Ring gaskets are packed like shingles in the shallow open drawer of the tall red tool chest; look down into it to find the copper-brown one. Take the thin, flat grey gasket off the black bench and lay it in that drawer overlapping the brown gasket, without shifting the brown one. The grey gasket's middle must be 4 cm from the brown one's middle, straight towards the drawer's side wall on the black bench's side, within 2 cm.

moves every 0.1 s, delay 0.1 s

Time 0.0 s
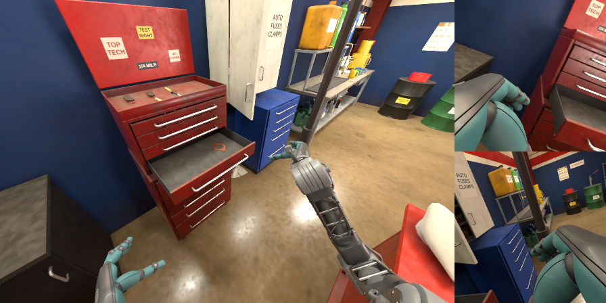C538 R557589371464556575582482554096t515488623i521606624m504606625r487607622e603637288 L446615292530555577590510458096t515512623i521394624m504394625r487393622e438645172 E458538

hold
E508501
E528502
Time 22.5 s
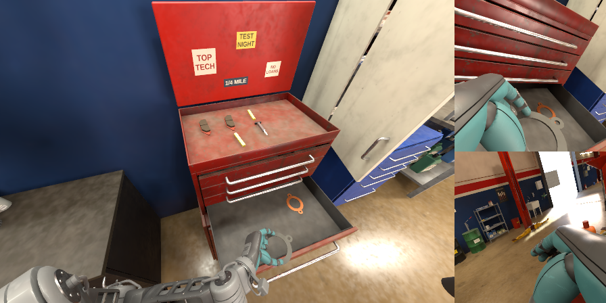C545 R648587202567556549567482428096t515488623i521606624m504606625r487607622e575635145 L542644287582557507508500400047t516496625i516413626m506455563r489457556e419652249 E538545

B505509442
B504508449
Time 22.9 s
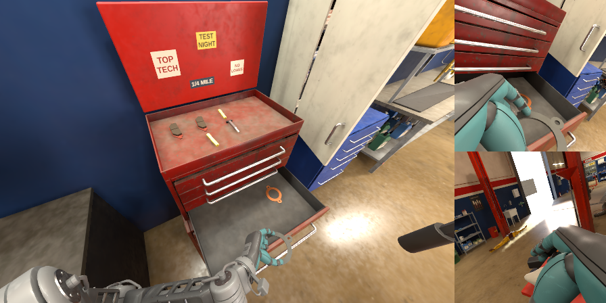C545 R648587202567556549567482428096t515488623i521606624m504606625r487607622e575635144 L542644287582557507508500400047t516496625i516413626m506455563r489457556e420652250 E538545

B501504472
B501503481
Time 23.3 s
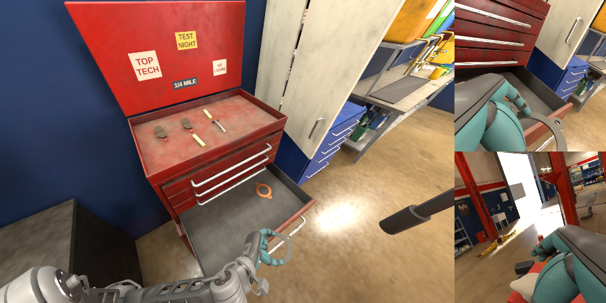C545 R648587202567556549567482428096t515488623i521606624m504606625r487607622e574635143 L542644287582557507508500400047t516496625i516413626m506455563r489457556e420652251 E538545

hold
hold
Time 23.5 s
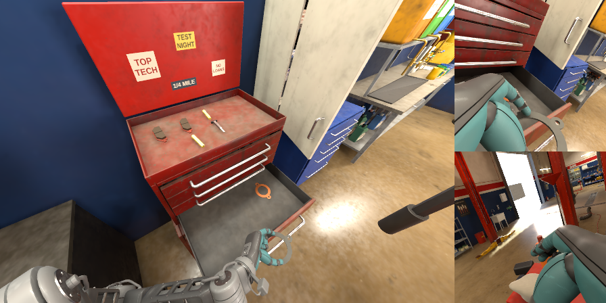C545 R648587202568556549567482428096t515488623i521606624m504606625r487607622e573635143 L542644287582557507508500400047t516496625i516413626m506455563r489457556e420652251 E538545

hold
L500504509500498500500
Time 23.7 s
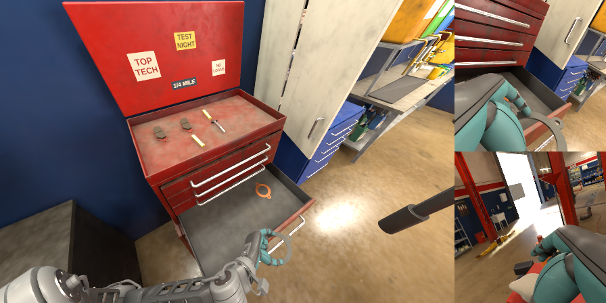C545 R648587202568556549567482428096t515488623i521606624m504606625r487607622e574635143 L542644287582557507508500400047t516496625i516413626m506455563r489457556e420652251 E538545

L499509519500495500500
L499514528500492500500
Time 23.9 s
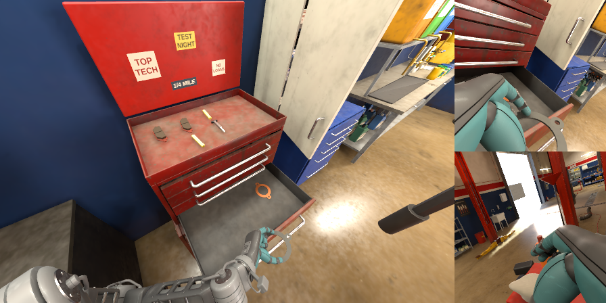C545 R648587202568556548567482428096t515488623i521606624m504606625r487607622e574635143 L542645289582557508510500400047t516496625i516413626m506455563r489457556e420652252 E538545

L498516533500491500500
L498519539500490501500e507500514
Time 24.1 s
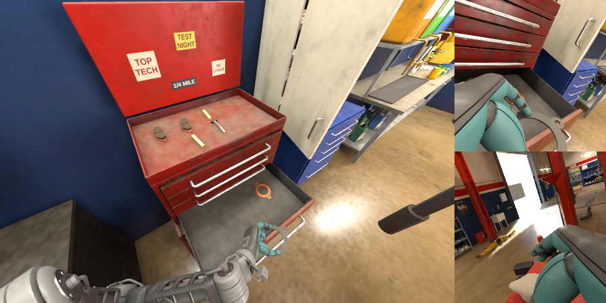C545 R648587202568556548567482428096t515488623i521606624m504606625r487607622e574635143 L542648296581557513516500401047t516496625i516413626m506455563r489457556e421652252 E538545

L498521544500488501500e508499525
L498522546500487501500e510499522
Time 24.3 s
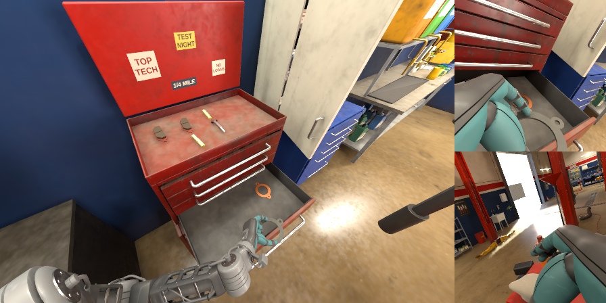C545 R648587202568556548567482428096t515488623i521606624m504606625r487607622e574635143 L542653304579558519523500403047t516496625i516413626m506455563r489457556e423652254 E538545

L498522545500488501500e513500513
L498522544499488501500e515500512
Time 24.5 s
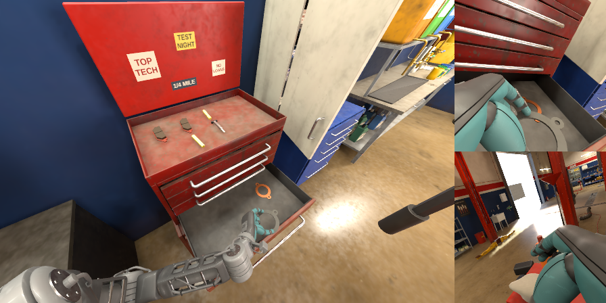C545 R648587202568556548567482428096t515488623i521606624m504606625r487607622e574635143 L541658314577559526532500405047t516496625i516413626m506455563r489457556e425652259 E538545

L499522545499488501500e514497523
L500522546500490501500e514496526
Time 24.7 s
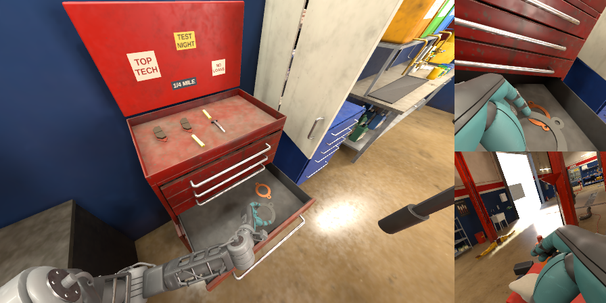C545 R648587202568556548567482428096t515488623i521606624m504606625r487607622e574635143 L541662324574559532540499408047t516496625i516413626m506455563r489457556e428652261 E538545

L500523546500491502500e517496520
L501524544499492502500e520495517
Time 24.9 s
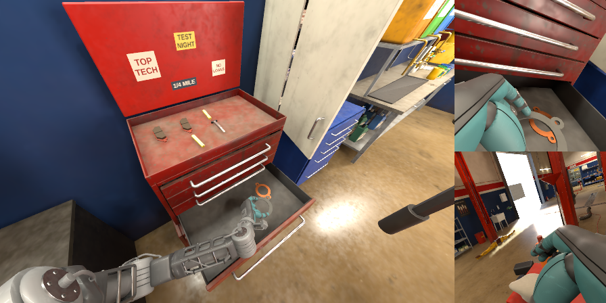C545 R648587202568556548567482428096t515488623i521606624m504606625r487607622e574635143 L541667334571560537546500411047t516496625i516413626m506455563r489457556e431650267 E538545

L504523543499493502500e518491527
L504523544499495502500e518490529
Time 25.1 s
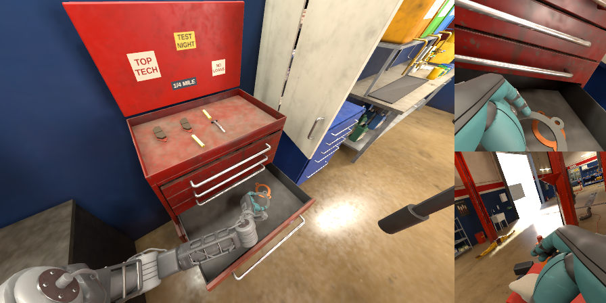C545 R648587202568556548567481428096t515488623i521606624m504606625r487607622e574635143 L542673343568561540551500414047t516496625i516413626m506455563r489457556e435650271 E538545

L505523543498497503500e520490524
L506521536e520491517
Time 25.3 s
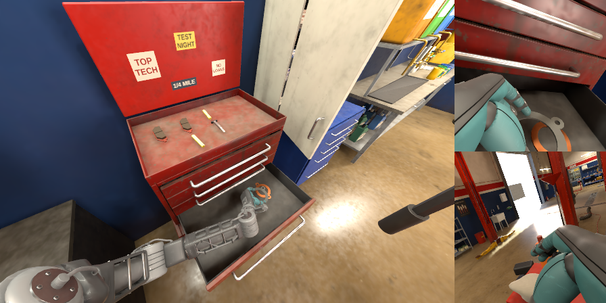C545 R648587202568556548567482428096t515488623i521606624m504606625r487607622e574635143 L542678353566563542554500416047t516496625i516413626m506455563r489457556e439647277 E538545

L507518530498499502500e519491514
L504514523
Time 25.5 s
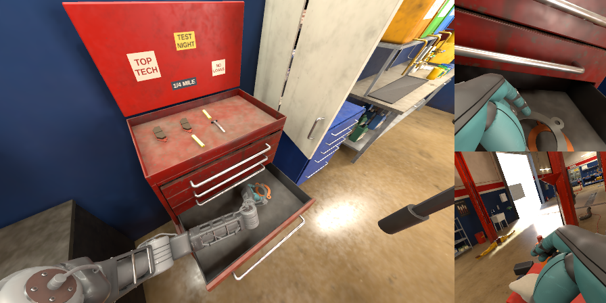C545 R648587202568555548567481428096t515488623i521606624m504606625r487607622e574635143 L544682360564564542555500416047t516496625i516413626m506455563r489457556e443645281 E538545

L503510517499500502500
L502506509
